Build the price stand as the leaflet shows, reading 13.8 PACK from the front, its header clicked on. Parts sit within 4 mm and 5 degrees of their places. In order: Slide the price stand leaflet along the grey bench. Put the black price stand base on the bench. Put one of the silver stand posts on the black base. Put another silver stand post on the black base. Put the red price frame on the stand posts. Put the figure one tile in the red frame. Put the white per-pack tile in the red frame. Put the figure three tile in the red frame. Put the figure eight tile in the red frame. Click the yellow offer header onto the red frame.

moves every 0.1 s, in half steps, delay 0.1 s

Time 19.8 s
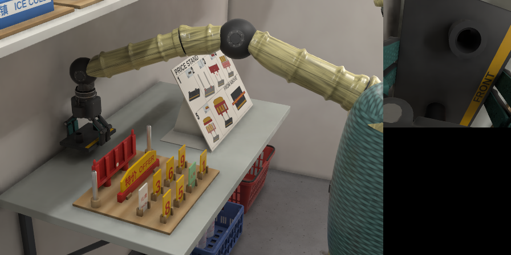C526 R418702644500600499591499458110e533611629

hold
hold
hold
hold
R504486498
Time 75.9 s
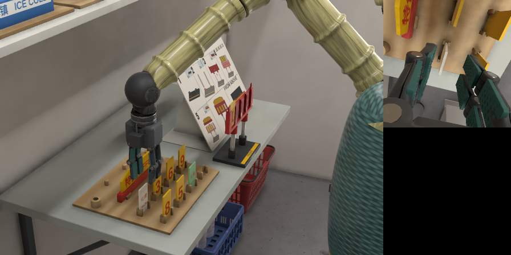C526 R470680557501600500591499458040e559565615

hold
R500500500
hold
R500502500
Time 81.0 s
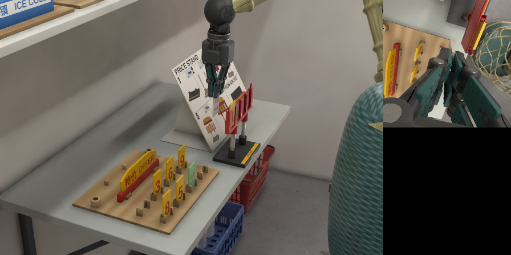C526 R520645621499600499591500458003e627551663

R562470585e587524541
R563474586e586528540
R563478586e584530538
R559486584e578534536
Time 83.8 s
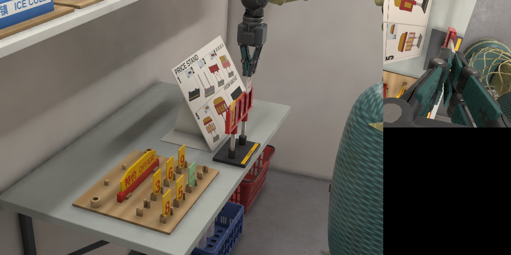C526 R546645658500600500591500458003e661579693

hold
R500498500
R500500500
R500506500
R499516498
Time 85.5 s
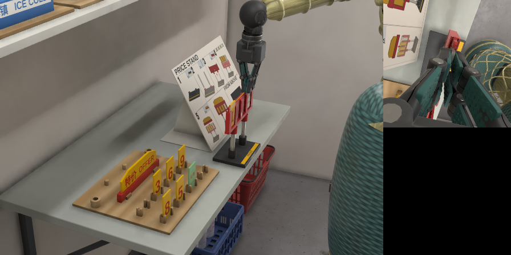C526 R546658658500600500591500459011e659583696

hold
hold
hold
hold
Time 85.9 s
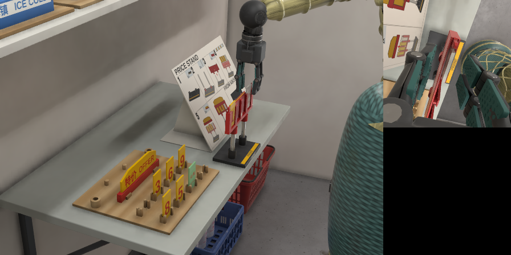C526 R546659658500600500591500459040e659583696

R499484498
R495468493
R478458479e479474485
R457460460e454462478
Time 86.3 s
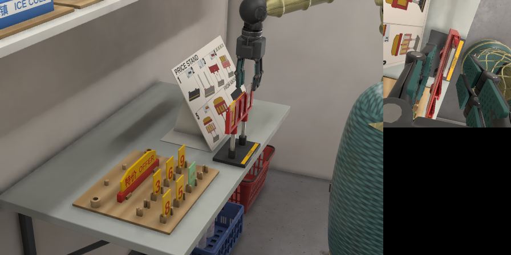C526 R546654657500600500591500459040e660581695

R439476443e428454469
R429492430e413454463
R426506427e406460464
R428518426e405468464
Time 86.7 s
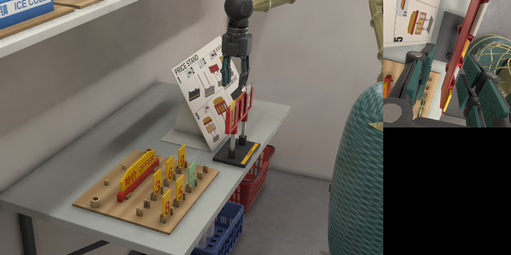C526 R532650644500600500591500459040e645572689

R431526425e406474464
R433530424e407480461
R435532423e407486459
R437536422e409490458
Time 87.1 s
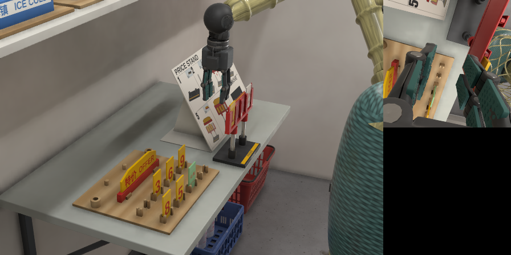C526 R517655628501600500591500459040e624566680

R439538422e410494456
R439538424e411498455
R439540424e411502453
R441540423e412504450
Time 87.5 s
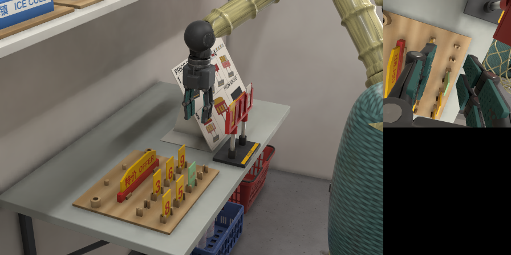C526 R504664611501600500591500459040e604564669

R441540421e415508447
R441538421e418512444
R442538420e419516443
R443538422e422518444
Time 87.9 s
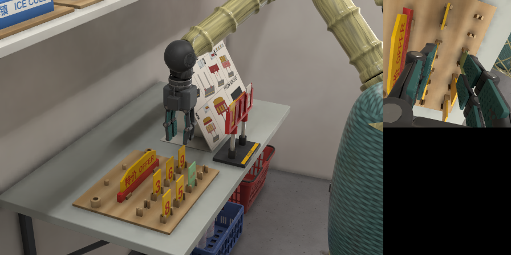C526 R491672594501600500591500459040e584565657

R445538426e426520444
R449534430e435520445
R462526447e452518459
R477516466
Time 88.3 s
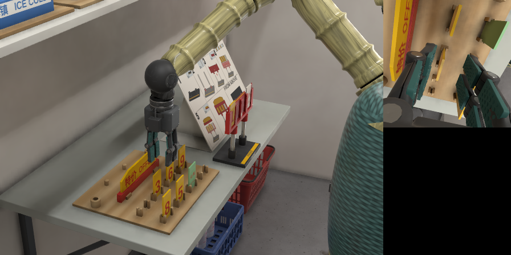C526 R480680578500600500591500459040e568570644

R489508485
hold
hold
hold
R500506500
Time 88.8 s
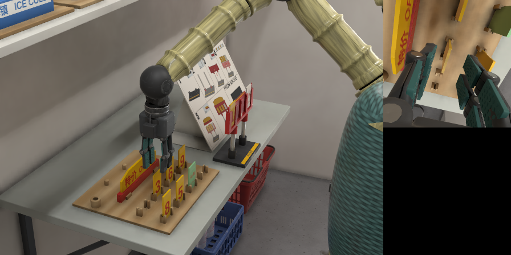C526 R478682575500600500591500459040e564571640

R498516501500502500500
R498528501
R500534500
R499530498e486516504
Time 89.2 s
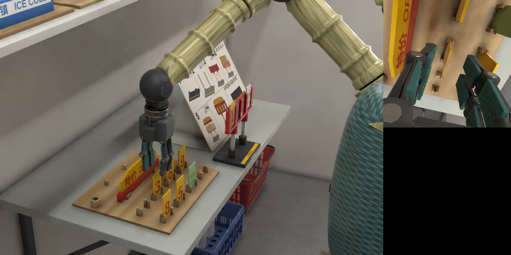C526 R477685575500600500591500458040e563572640

R500520500e490514507
R501510502e496506502
hold
hold
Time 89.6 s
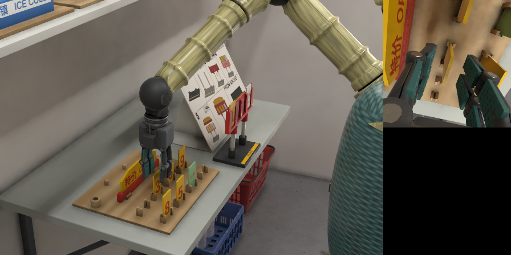C526 R477690575500600500591500458040e561574640

R500500500500500500460
hold
hold
hold
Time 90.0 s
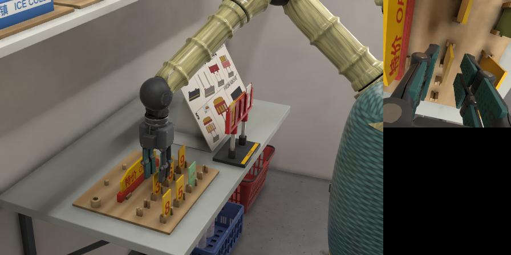C526 R477690575500600500591500458021e561574640

hold
hold
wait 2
R499488498
R499476498
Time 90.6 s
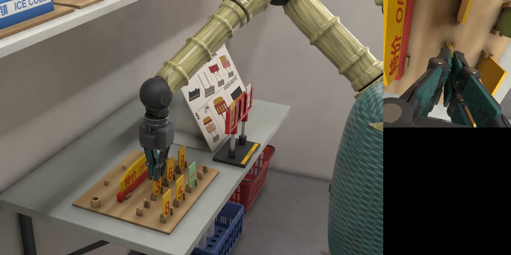C526 R477690575500600500591500458003e561574640

R500462500
R500454500e516486506
R500458500
R500472500
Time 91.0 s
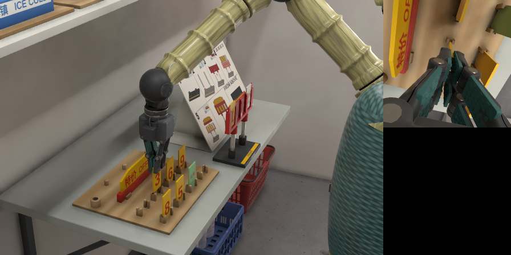C526 R477682575500600500591500458003e564571640

R499486498
hold
hold
hold
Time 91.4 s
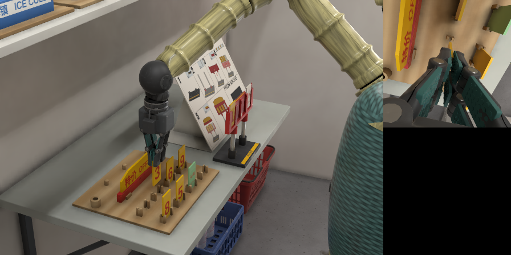C526 R477678575500600500591500458003e565570640

R511492506
R526480515
R545464529e547478534
R561452542e565474546
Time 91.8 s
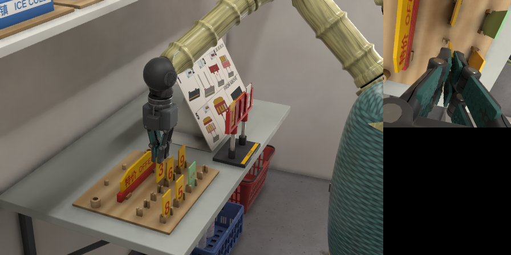C526 R481676577500600500591500458003e568568642

R565448555499500498500e578474552
R563446562e582476554
R559446568e582482556
R557446574e584486554
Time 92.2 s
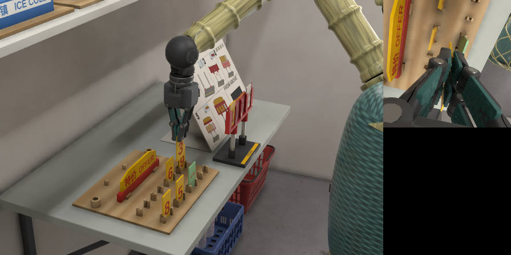C526 R496663591499600499591500458003e589562656

R556448576e585492551
R552448578e584496549
R550446577e583498547
R552446576e584502545
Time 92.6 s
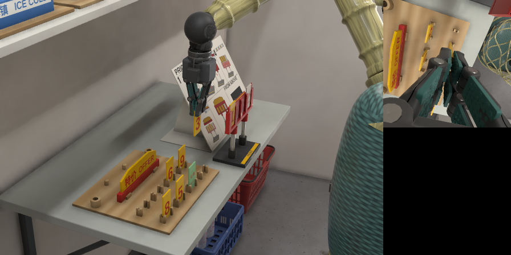C526 R506653606499600499591500458003e603561665

R553448575e583506543
R554450577e584508540
R558452575e585510538
R565456570e586516535
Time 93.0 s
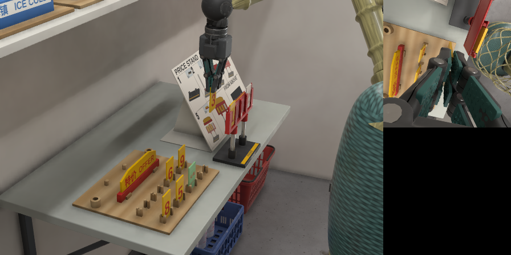C526 R518642623500600499591500458003e622562675

R571466561502498499500e588520534
R572480552e582522530
R558496534e561518522
R539506516e539514514
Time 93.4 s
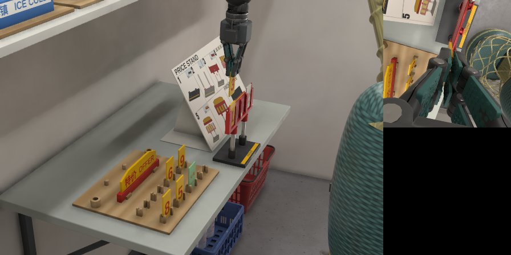C526 R533636636499600499591501459003e641566683

R519506503
hold
hold
hold
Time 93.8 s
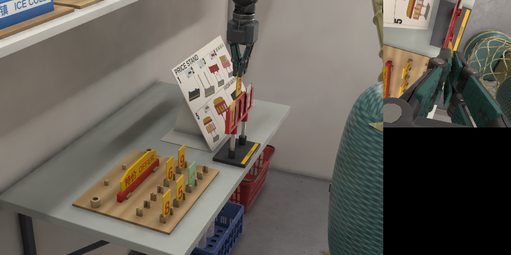C526 R537637637500600500591500459003e647568685

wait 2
R500504500
R500508500
R499510498
R501510497
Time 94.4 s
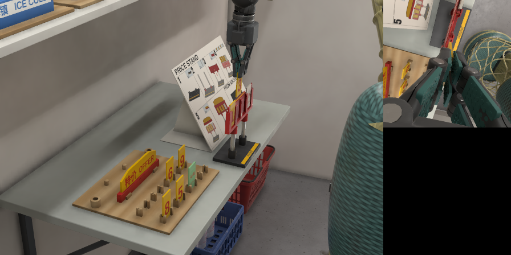C526 R537638637500600500591500459003e646568685

R501510497
R499510498
R500510500
R500510500
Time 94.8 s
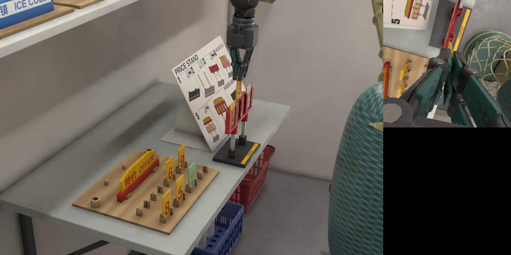C526 R537640637500600500591500459003e646569686

R499510498
R499510498
R499510498
R500510500e496506506
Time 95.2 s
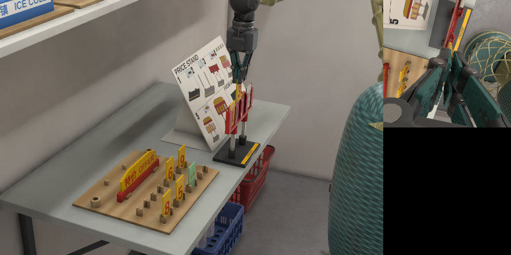C526 R537643637500600500591500459003e646569686

R500510500e496508506
R500510500e497506503
hold
hold
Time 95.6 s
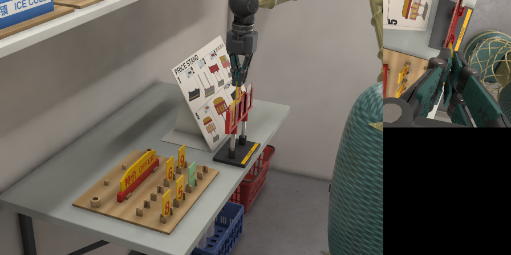C526 R537645637500600500591500459003e645570687

hold
R499508498
R499518498
R500530500
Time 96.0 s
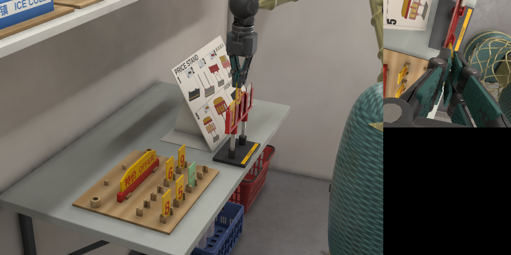C526 R537646636500600500591500459003e645570687

R500538500e491510508
R499540498e489512509
R499538498e490510507
R501532497e492506506
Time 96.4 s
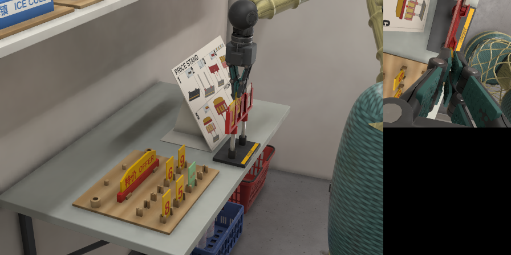C526 R537655637500600500591500459003e643572688

R502522499e495504504
R500510500e499502503
Re498502501
hold
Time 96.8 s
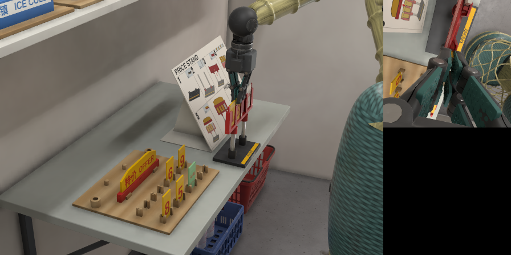C526 R537658636500600500591500459003e642573689

hold
R500500500500500500534
hold
hold
hold
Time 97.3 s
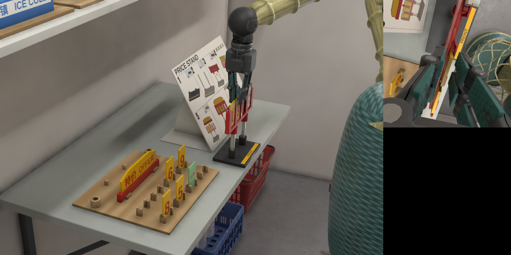C526 R537659637500600500591500459029e642573689

hold
hold
hold
hold
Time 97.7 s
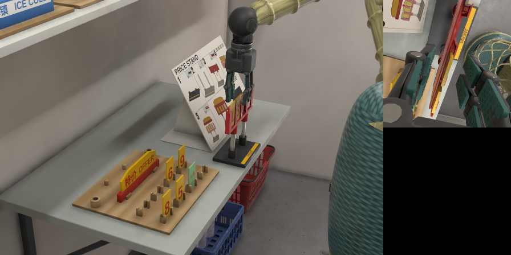C526 R537659637500600500591500459040e642573689

R499484498
R497468493
R485460469e485478480
R472462444e461468469
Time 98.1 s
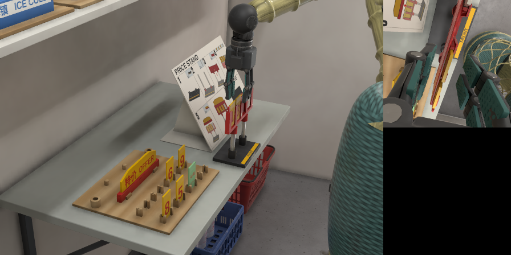C526 R537655636500600500591500459040e642571688

R458480422e436462457
R452500407e420462449
R450518406500502500500e411468449
R447528410e407476448
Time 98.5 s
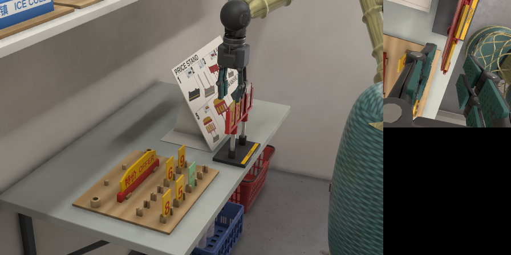C526 R529651621500600500591500459040e630564679

R445536410e407484448
R443538411e406490446
R444540413e407492444
R444540415e408498441
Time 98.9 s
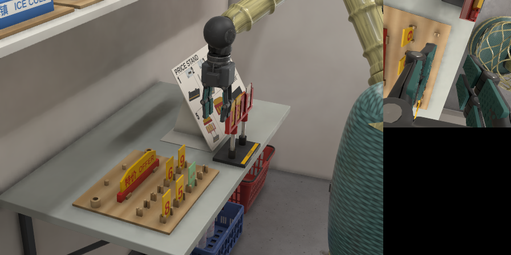C526 R517658601501600501591500458040e609559667

R444540415e412502440
R444540413e418492420
R444540413e426480397
R444540413e434476380
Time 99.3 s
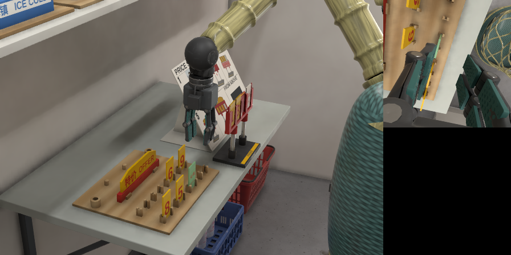C526 R505666582501600501591500458040e589558651

R444540415e435488386
R446540414e439494387
R448540418e440506399
R452536423e443518422
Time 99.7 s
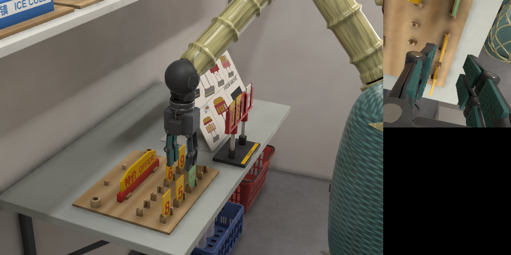C526 R493675563501600501591499458040e575555626

R464528441e457520451
R476518463
R489506483
hold
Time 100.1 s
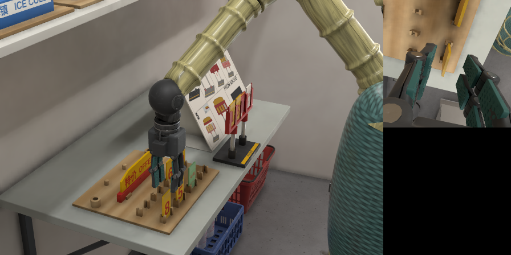C526 R485682550501600501591500458040e565559613

R500500500
hold
R500502500
R500508500
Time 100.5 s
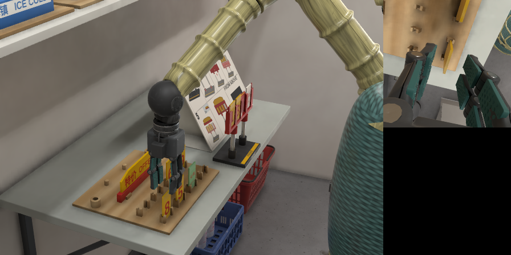C526 R485682550500600500591500458040e565559612

R500516500
R500526500
R500532500
R500530500e486514502
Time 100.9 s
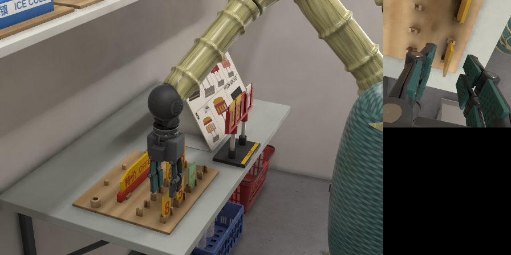C526 R485685550500600500591500458040e563560611

R501520502e489510505
R501510502e496504502
hold
hold
